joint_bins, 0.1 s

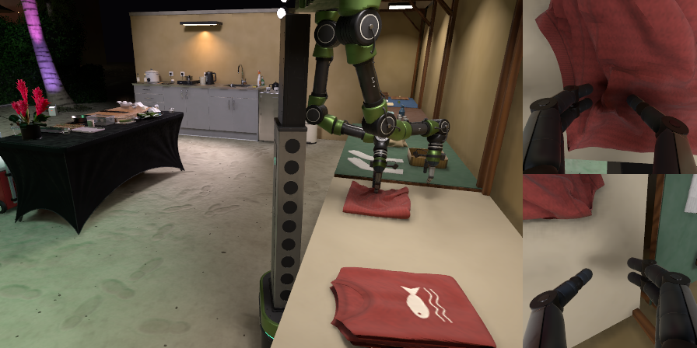R joints -23 17 72 -12 -100 -49, 543 -8 914, 14 38 -91, 31 86 40, 49, tips 0 -34 145, 12 33 147, -12 33 147. L joints -29 -12 93 41 -77 91, 312 15 844, 0 0 -100, -33 -94 0, 48, tips 0 33 146, 12 -32 147, -12 -32 147. Torso joints 793. Base. Camera -311 -1538 1448, 4 95 -32, 100 -4 1

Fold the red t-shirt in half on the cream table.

128 128 128 128 128 128 101 128 128 128 128 128 128 128 128 128 129 128 127 128 128 127 92 128 126 128 128 129 128 128 129 128 128 128 128 128
